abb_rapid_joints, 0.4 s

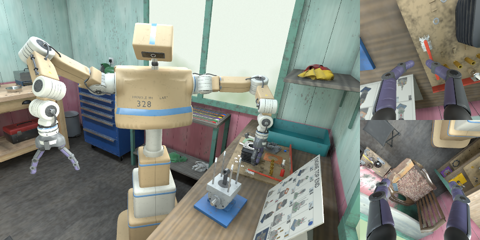R joints -41 137 22 106 -52 25 51, 372 -414 1041, 0 0 -100, 0 100 0, 126, tips 0 -74 146, 0 74 147. L joints 112 74 -129 102 -71 2 59, 312 499 944, 0 0 -100, -53 85 -1, 24, tips 0 21 146, 0 -20 147. Torso joints 578. Base. Camera 1118 -142 1519, -90 24 -36, 24 97 6
T_ROB_R: MoveAbsJ [-41.0,137.4,22.1,105.9,-52.2,24.6,50.9], vmax, fine, tool0;
T_ROB_R: g_MoveTo 126.1;
T_ROB_R: Set_thumb [0.0,-74.4,146.1];
T_ROB_R: Set_index [0.0,73.7,146.7];
T_ROB_L: MoveAbsJ [112.0,73.8,-128.6,102.1,-71.0,2.1,58.7], vmax, fine, tool0;
T_ROB_L: g_MoveTo 24.2;
T_ROB_L: Set_thumb [0.0,20.8,146.1];
T_ROB_L: Set_index [0.0,-20.0,146.7];
Set_torso [578.1];
Set_base [0.0,0.0,0.0];

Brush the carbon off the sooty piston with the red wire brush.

T_ROB_R: Set_index [0.0,73.6,146.8];
T_ROB_L: MoveAbsJ [108.0,74.5,-128.1,95.3,-68.5,2.5,67.1], vmax, fine, tool0;
T_ROB_L: g_MoveTo 24.4;
T_ROB_L: Set_thumb [0.0,20.7,146.3];
T_ROB_L: Set_index [0.0,-20.3,146.8];
Set_base [0.1,-0.1,0.0];
